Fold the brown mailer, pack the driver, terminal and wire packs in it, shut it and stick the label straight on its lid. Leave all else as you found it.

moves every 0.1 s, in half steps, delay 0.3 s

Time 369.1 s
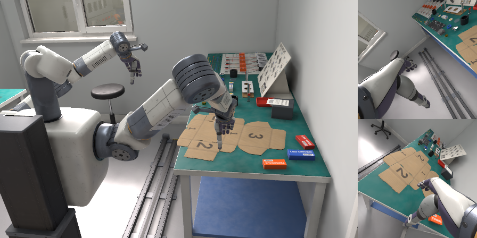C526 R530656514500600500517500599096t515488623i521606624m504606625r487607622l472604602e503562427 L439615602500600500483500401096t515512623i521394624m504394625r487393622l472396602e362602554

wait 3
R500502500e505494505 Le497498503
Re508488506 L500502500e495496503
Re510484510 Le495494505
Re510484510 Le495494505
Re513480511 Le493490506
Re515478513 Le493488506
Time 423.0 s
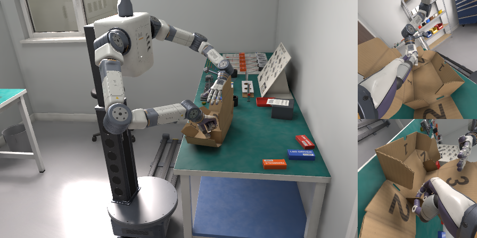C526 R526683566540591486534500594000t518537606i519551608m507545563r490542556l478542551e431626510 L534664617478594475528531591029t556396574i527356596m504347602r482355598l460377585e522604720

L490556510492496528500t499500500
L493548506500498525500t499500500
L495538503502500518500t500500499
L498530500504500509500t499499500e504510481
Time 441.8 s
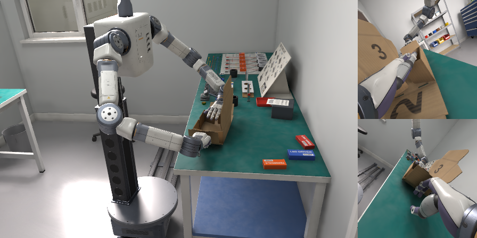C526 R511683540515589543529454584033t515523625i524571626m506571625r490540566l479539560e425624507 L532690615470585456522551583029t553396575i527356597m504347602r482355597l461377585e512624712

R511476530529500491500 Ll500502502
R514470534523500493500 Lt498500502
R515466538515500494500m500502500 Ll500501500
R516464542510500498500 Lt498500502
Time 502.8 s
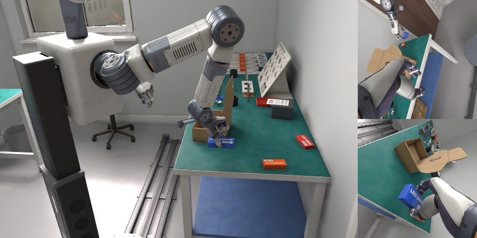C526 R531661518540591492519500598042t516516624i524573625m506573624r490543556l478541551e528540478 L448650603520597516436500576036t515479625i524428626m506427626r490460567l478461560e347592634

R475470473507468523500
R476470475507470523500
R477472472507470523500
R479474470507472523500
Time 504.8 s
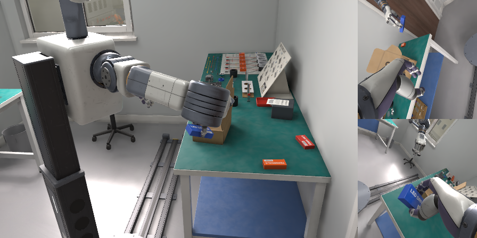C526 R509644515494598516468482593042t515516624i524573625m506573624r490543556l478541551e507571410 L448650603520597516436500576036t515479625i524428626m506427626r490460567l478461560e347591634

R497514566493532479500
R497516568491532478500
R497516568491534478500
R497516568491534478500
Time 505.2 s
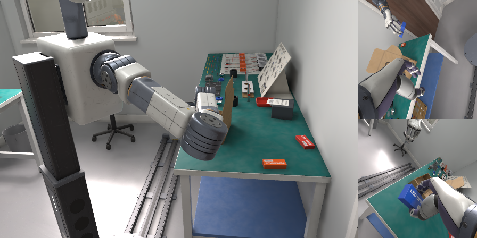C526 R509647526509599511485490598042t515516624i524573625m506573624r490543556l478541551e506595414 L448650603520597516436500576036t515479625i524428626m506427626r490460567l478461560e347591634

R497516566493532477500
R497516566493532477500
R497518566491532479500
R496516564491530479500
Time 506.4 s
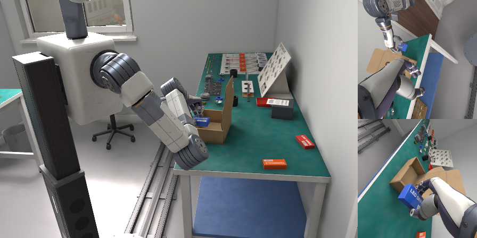C526 R509654556540591486534500594042t515516624i524573625m506573624r490543556l478541551e499638464 L448650603520597516436500576036t515479625i524428626m506427626r490460567l478461560e347591634

R523508548
R534510566
R544512586500498500500
R551514599
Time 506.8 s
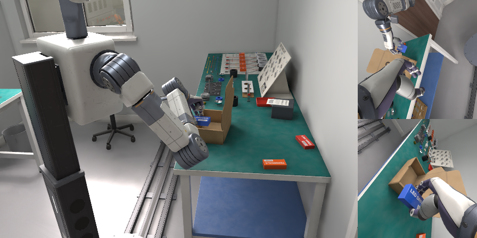C526 R511654559540591486534500594042t515516624i524573625m506573624r490543556l478541551e499638466 L448650603520597516436500576036t515479625i524428626m506427626r490460567l478461560e347591634

R555516604
R553516605
R550518599502498500500
R546524594
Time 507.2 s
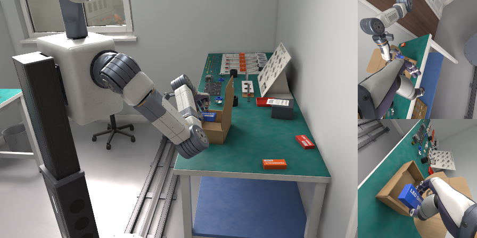C526 R520657576540591485533501594042t515516624i524573625m506573624r490543556l478541551e500637479 L448650603519597516436500576036t515479625i524428626m506427626r490460567l478461560e347591634

R540538575
R529552557
R518568533
R508576517
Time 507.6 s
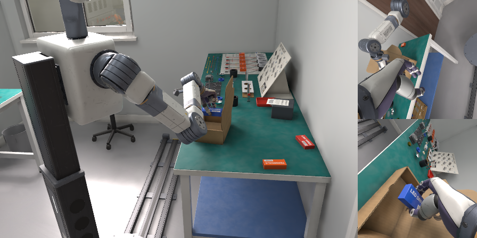C526 R530662595540591486532501595042t515516624i524573625m506573624r490543556l478541551e500633496 L448650603519597516436500576036t515479625i524428626m506427626r490460567l478461560e347591634

R501576504
R500566498
R500550498
R500536498
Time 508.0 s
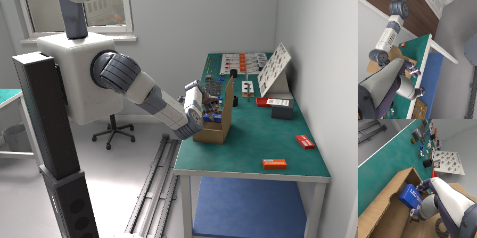C526 R534675602540591486532501595042t515516624i524573625m506573624r490543556l478541551e497632504 L448650603520597516436500576036t515479625i524428626m506427626r490460567l478461560e347591634

R500520500
R500512500
hold
R500502500
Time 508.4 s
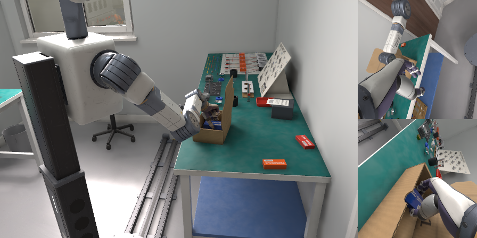C526 R533684602540591486532500595042t515516624i524573625m506573624r490543556l478541551e494634504 L448650603520597516436500576036t515479625i524428626m506427626r490460567l478461560e347591634

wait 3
Rt500509499i499496499m500495499
Rt501500500i500499500m500499500
Rt500498500i500502500m500502500
Rt500496500i500505500m500504500
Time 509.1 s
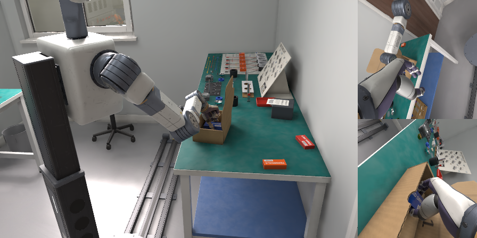C526 R534686602540591486532500595042t515516624i524573625m506573624r490543556l478541551e494634504 L448650603520597516436500576036t515479625i524428626m506427626r490460567l478461560e347591634

Rt499494500i500511500m500509500r500499502l500499502
Ri500509500m500509501r500498504l500499504
Rt500498500i500505500r500499503l500499503
Rr500499506l501499505
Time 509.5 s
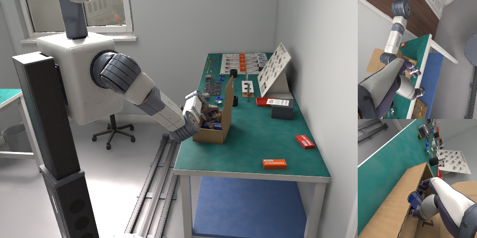C526 R534686602540591486532500595048t516513624i524576625m506575624r490543556l478541551e494634504 L448650603520597516436500576036t515479625i524428626m506427626r490460567l478461560e347591634

Rr500499505l501499504
Rt500501500r500499505l501499504
R500496500r500500502
R500490500r500500502
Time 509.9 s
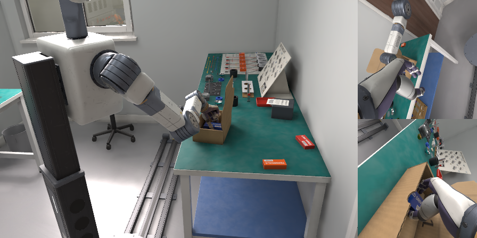C526 R533685602540591486532500595060t515509624i524584625m506584625r490541560l478540555e494634504 L448650603520597516436500576036t515479625i524428626m506427626r490460567l478461560e347591634

R500474500e514494497
R500456500
R500432498
R497416495
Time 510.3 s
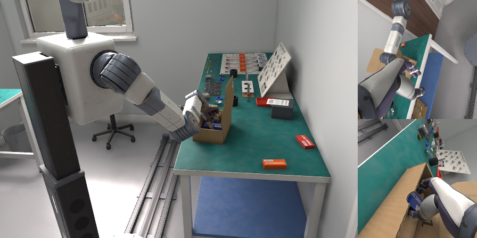C526 R533685602540591486532500595059t515509624i524584625m506584625r490540565l479539559e494634504 L448650603520597516436500576036t515479625i524428626m506427626r490460567l478461560e347591634

R492414481500498502500
R483426463
R474448438501498504500
R464470416502498508500
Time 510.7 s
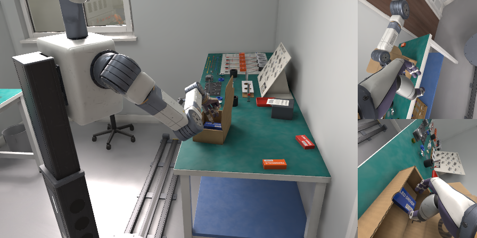C526 R533673601540591487532500595059t515509624i524584625m506584625r490540566l479539559e498632503 L448650603520597516436500576036t515479625i524428626m506427626r490460567l478461560e347592634

R458488399500498510500
R455496393500498510500e503518399
R453500392502498510500
R452500390502496510500
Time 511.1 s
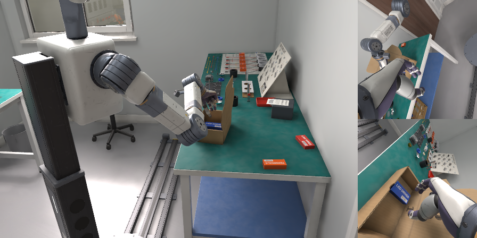C526 R528661590538592488530499595059t515509624i524584625m506584625r490540566l479539559e501634492 L448650603520597516436500576036t515479625i524428626m506427626r490460567l478461560e347592634

R452500390500496510500
R454500389500498510500
R455500391502498510500
R461500392502496508500
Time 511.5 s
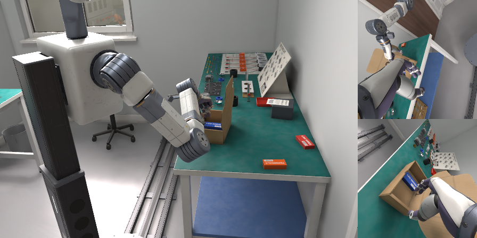C526 R518660569532594491528500596059t515509624i524584625m506584625r490540566l479539559e500637471 L448650603520597516436500576036t515479625i524428626m506427626r490460567l478461560e347591634

R479500398502496508500
R505502405499496506500
R536502416499494506500
R565502426499494504500
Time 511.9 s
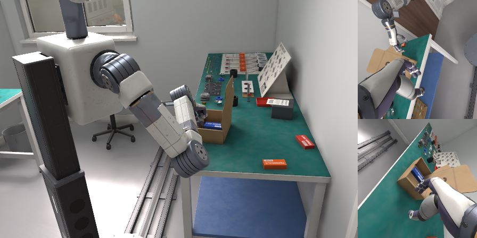C526 R509660548527596493526499597059t515509624i524584625m506584625r490540566l479539559e498635448 L448650603520597516436500576036t515479625i524428626m506427626r490460567l478461560e347591634

R586500435500494502500
R597502441500492500500
R605502449500492500500
R609504458500494500500
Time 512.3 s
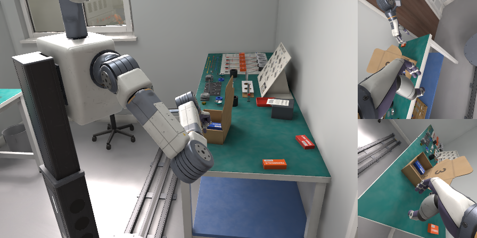C526 R514660530524597494522500597059t515509624i524584625m506584625r490540566l479539559e499621427 L448650603520597516436500576036t515479625i524428626m506427626r490460567l478461560e347591634

R614504470500494500500
R615508476500494500500
R617508483500494500500
R618510485
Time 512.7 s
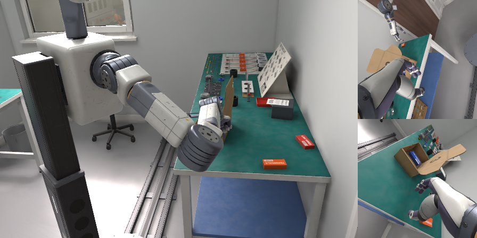C526 R534660519524597496517500598059t515509624i524584625m506584625r490540566l479539559e504604417 L448650603520597516436500576036t515479625i524428626m506427626r490460567l478461560e347591634

R618510487500496500500
R614512486500494498500
R606518488500494498500
R592528489500494498500
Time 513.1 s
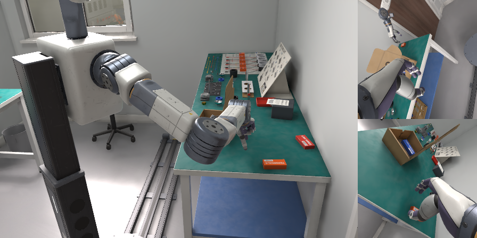C526 R558662515524597496514500599059t515509624i524584625m506584625r490540566l479539559e509602421 L448650603520597516436500576036t515479625i524428626m506427626r490460567l478461560e347591634

R572538492
R548546493
R526546496
R510538498
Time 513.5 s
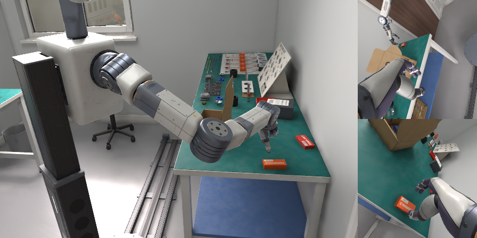C526 R579666512524597498510500600059t515509624i524584625m506584625r490540566l479539559e513608431 L448650603520597516436500576036t515479625i524428626m506427626r490460567l478461560e347591634

R502524500
hold
R500502500500500500500
hold
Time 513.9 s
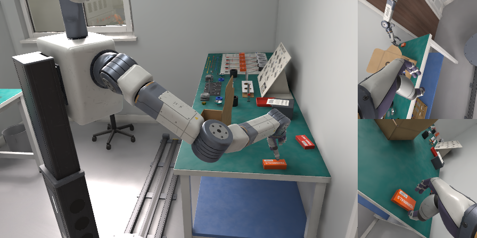C526 R586674511524597498509500600059t515509624i524584625m506584625r490540566l479539559e514613437 L448650603520597516436500576036t515479625i524428626m506427626r490460567l478461560e347591634

hold
R500510500
R500522500
R500534500
R500538500
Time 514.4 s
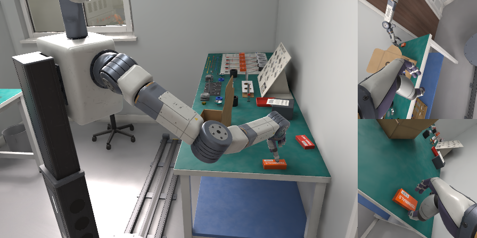C526 R586676511524597498509500600059t515509624i524584625m506584625r490540566l479539559e513613438 L448650603520597516436500576036t515479625i524428626m506427626r490460567l478461560e347591634

R500536500
R500532498
R500524500
R500516500
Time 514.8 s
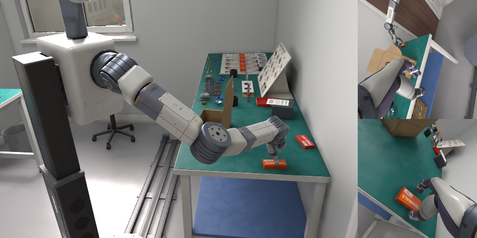C526 R586681511524597498509500600059t515509624i524584625m506584625r490540566l479539559e513616440 L448650603520597516436500576036t515479625i524428626m506427626r490460567l478461560e347591634

R500508502
R500504500500498500500
hold
hold
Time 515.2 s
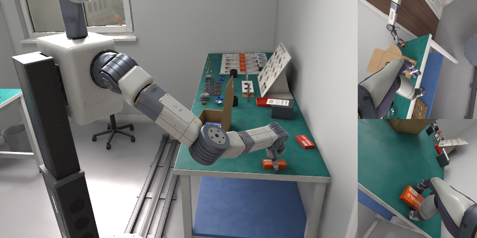C526 R586686511524597498509500600059t515509624i524584625m506584625r490540566l479539559e512618442 L448650603520597516436500576036t515479625i524428626m506427626r490460567l478461560e347591634

hold
Rt500505500i500495500m500495500
hold
Ri500495500m500495500
Rt500504500i500495500m500495500
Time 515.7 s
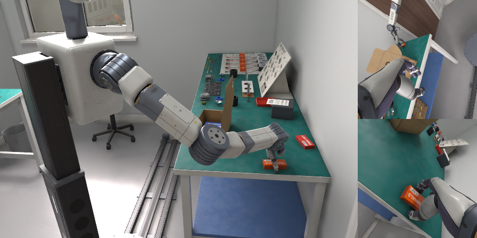C526 R586687511524597498508500600059t515509624i524584625m506584625r490540566l479539559e512618442 L448650603520597516436500576036t515479625i524428626m506427626r490460567l478461560e347591634

Rt500504500i500495500m500495500
Rt500504500i500495500m500495500
Rt500504500i500495500m500495500
Rt499504500i500495500m500495500
